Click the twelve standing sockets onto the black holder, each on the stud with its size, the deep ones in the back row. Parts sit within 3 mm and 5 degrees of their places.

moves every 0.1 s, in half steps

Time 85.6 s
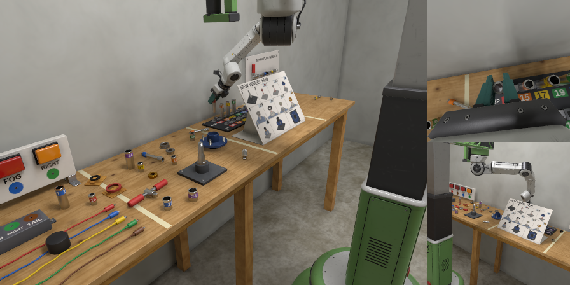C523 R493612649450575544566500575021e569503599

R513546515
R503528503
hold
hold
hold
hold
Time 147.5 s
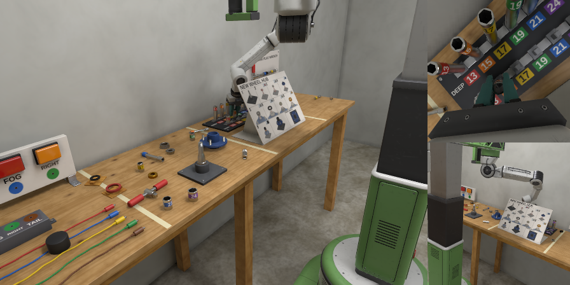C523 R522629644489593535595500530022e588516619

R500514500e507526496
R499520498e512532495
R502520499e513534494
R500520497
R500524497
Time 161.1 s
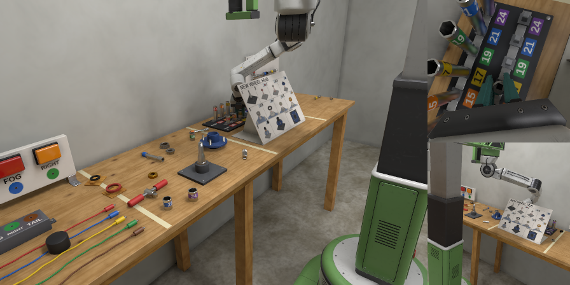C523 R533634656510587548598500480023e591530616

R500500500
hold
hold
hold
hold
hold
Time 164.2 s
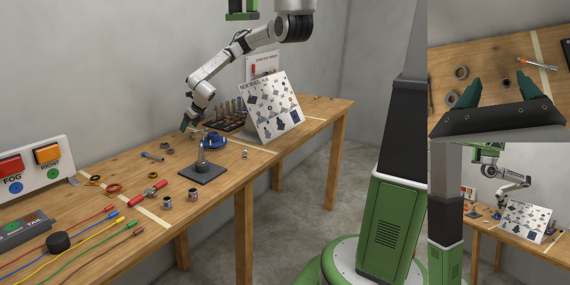C523 R463625584457583536564500577076e537530612

hold
hold
hold
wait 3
R500502503499492498464
R501504504497480497500
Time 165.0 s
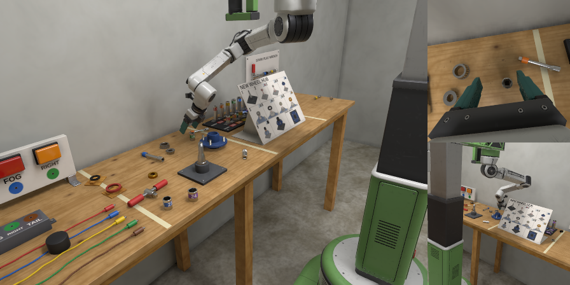C523 R463626584456583534561500580076e537531612

R502506506498470494500e505466509
R501506504498464494500
R501506504496462493500
R502508506496462493500
R503510503496462493500
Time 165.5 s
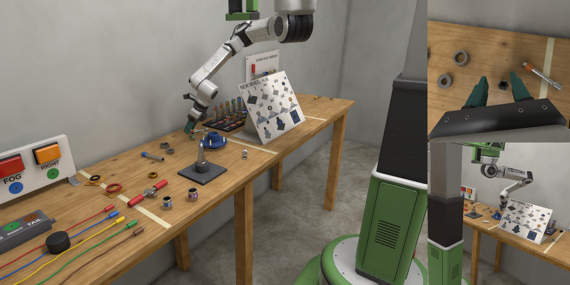C523 R463628585453587518535499594048e538522614

R503512500498466494500
R503524503497476497500e504502502
R502538506497486497500e518538503
R504544505e521556500
R500538500
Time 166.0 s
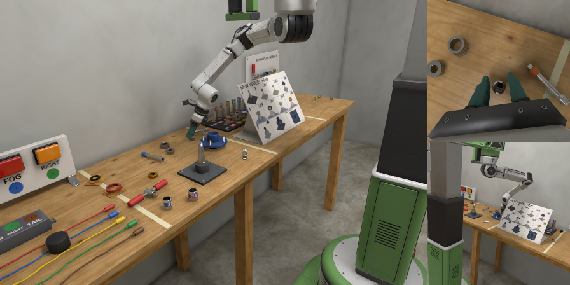C523 R464635586454589508517500599040e540525614

R500522500
hold
hold
R500498500500500500460
R500500500
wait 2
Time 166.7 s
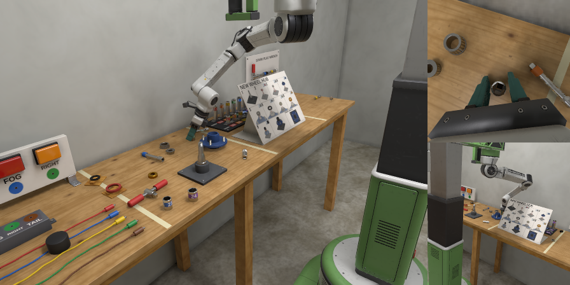C523 R464638586454588508517500599038e540528614

hold
hold
hold
hold
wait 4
R500472500
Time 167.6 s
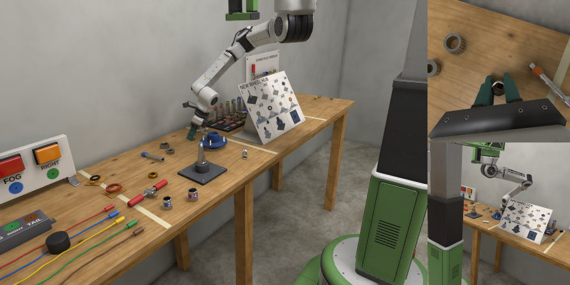C523 R464638586454589508517500599025e540528614

R500442500500502500500
R501414504500504500500e510432512
R504402510500506500500e511418509
R508408530500512500500e523424512
R513428549500518500500e532440509
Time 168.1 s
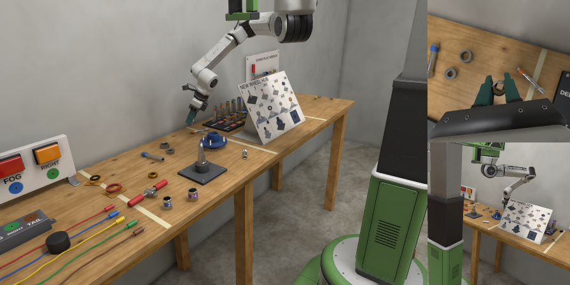C523 R465616591455588511524500597025e544511617

R519456568500528500500e533462508
R522476581500534500500
R529490589500538500500
R536496591500538500500
R545500586500538500500e546500508
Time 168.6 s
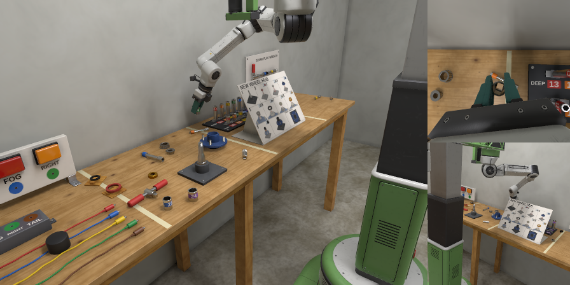C523 R471612610460589523550500587025e554507619

R551500580501538502500e542500506
R559500571501538502500e546496505
R566498564500536500500e551498504
R572498559500536500500e555498503
R575498557502538499500
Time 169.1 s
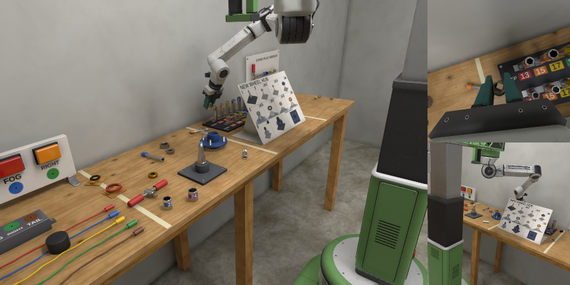C523 R489612630470588536578501563025e567506620

R578500554502538499500
R578500554500538500500
R580498555500538500500e546498498
R580498555500538500500e544496496
R578500554500536500500e543496495
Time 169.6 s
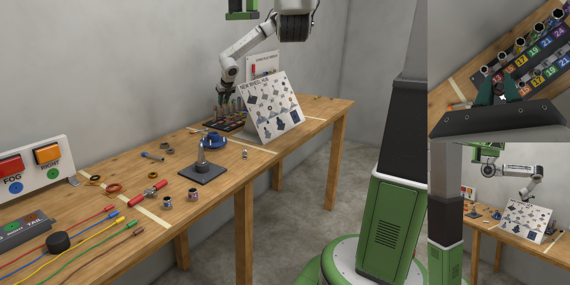C523 R510612644484588544595500533025e581506620

R578502554500538500500
R578498554500538500500
R578498554500538500500
R578498554500538500500
R576500551499536498500e524502495
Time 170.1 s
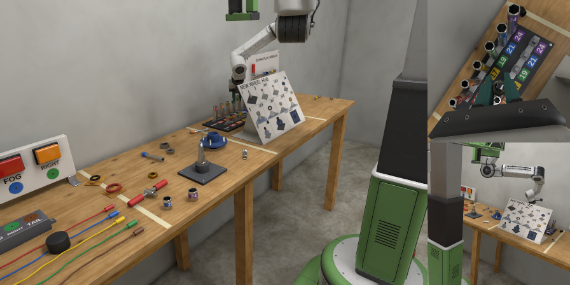C523 R530612658500588547600501499025e592507618

R569510543499536498500e516510497
R560524538502534499500
R546546529502524499500
R531564521
R516564510500502500500
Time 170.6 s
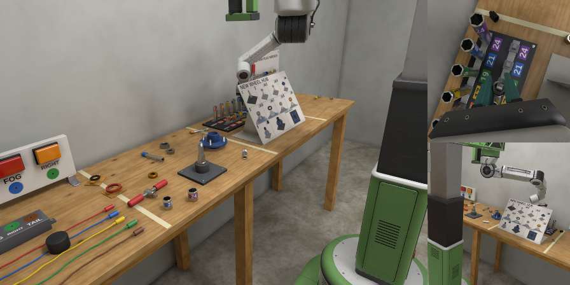C523 R542621666510588546598499479025e594514617

R505550503
R500528500
hold
hold
hold
R500506500
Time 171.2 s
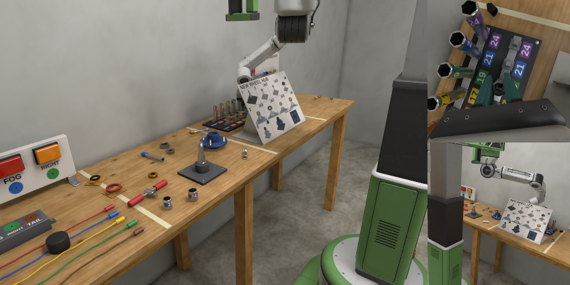C523 R543628667510588546598500479025e593520617

R500514500
R500520500
R500520500
R500520500
R500526500
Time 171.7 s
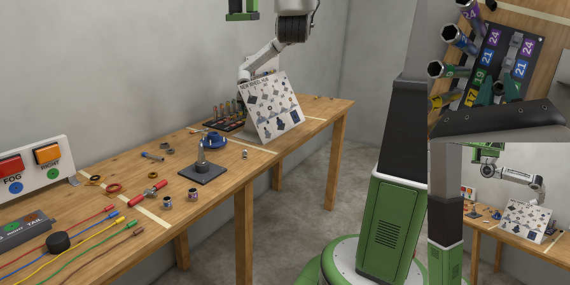C523 R543632666510588546598500479025e592523617

R500524500501500502500
R500530500
hold
hold
R501510502500500500510
R501502502500500500509
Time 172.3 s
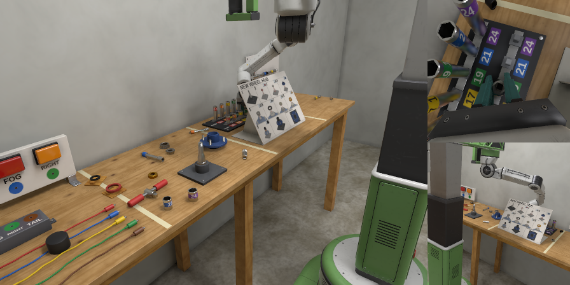C523 R543634666510588546598500478025e592524617

R501500502
hold
hold
hold
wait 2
R499472496e504474502
